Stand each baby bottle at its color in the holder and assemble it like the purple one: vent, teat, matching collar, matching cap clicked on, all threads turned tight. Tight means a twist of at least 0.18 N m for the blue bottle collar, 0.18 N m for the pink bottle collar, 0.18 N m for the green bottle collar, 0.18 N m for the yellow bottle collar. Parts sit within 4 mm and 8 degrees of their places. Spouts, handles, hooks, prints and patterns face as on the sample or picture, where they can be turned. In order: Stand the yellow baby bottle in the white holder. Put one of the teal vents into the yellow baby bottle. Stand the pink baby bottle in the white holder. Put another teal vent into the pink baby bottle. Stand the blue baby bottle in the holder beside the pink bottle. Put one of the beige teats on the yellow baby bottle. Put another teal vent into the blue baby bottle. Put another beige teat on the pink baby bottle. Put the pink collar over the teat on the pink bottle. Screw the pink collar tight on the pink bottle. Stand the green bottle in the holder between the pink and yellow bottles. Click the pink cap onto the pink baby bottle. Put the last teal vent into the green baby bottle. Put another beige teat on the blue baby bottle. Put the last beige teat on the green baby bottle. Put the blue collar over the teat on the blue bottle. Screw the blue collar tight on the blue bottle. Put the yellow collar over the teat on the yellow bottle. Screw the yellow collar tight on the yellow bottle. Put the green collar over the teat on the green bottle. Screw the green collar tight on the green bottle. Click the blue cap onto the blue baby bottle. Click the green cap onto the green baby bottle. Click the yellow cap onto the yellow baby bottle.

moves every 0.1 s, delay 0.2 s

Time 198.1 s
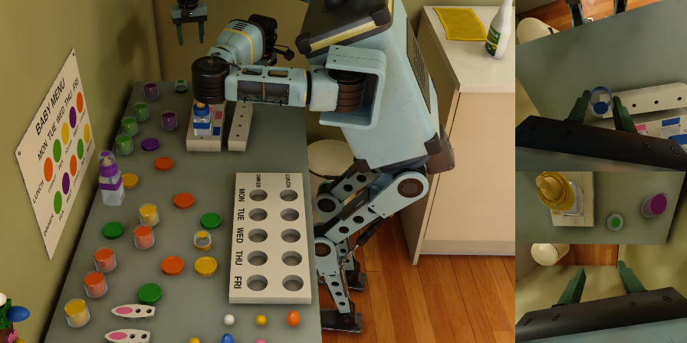C540 R444734696500600500404500473057e509690736 L502742642500600500452500412040e472691571

R485529470500486500500 L462479468e504489457
R489526477500487501500 L461479468
R493519486500491501500 L461479469
R496513493500494500500 L461479469
R498506497 L462479468
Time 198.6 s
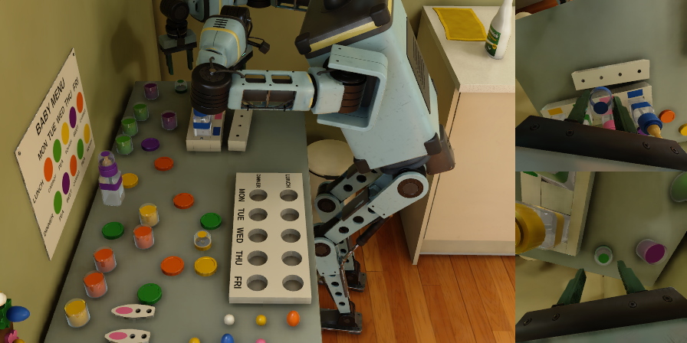C540 R437749681500600500413500451057e502696723 L482729626501600500452501412040e475686549

R499502499 L463481469
L467487473500499501500
L473493478e507496483
L481499484499500501500
L488502490
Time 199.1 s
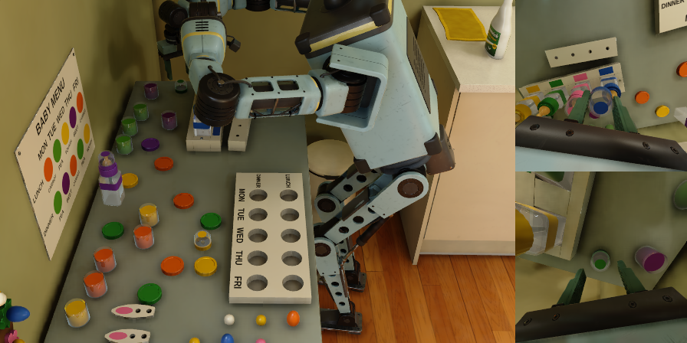C540 R436751680500600500414500449057e501697722 L464721610500600501453501412040e479685536

L494503496
L498501499
hold
hold
hold
hold
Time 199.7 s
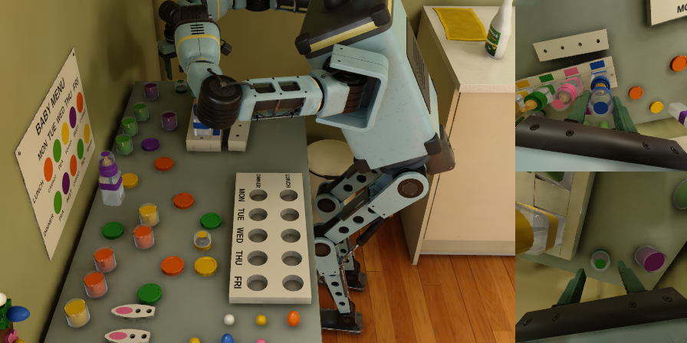C540 R436751680500600500414500449057e501697722 L461721607500600500452500412040e480685535

hold
L501505500
L502510500
L502515500
L501517500
L500515500
L500512500
L500509500
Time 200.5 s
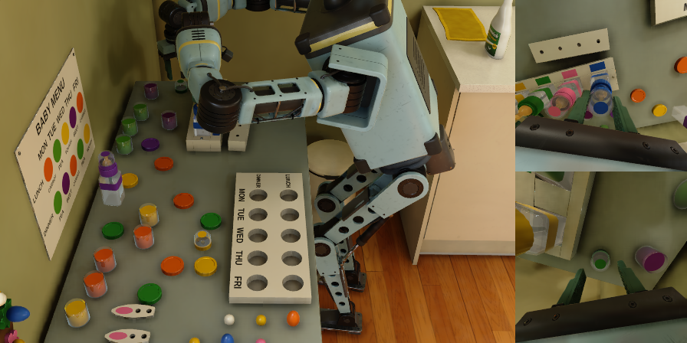C540 R436751680500600500414500449057e501697722 L462728607500600500452500412040e480688534

L500508500
L500507500
R500502500 L500510500
R501508500 L500513500
R501514500 L500514500
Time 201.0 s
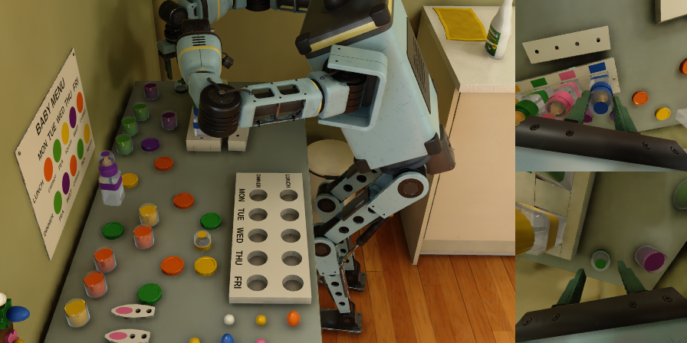C540 R436751680500600500414500449057e501698722 L461731607499600500452499412040e480690534

R500521500 L501514500500500499500
R499525500
R499521500 L500508500
R499514500500500501471e501503501 L500504500
R499506500 L501502500
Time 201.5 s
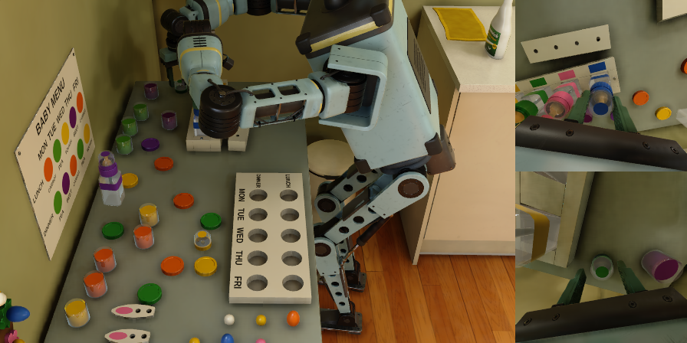C540 R437760680500600500414501449057e502703722 L461732607499600500452500412040e480690533

L501501500
L501500500
hold
R500500500
hold
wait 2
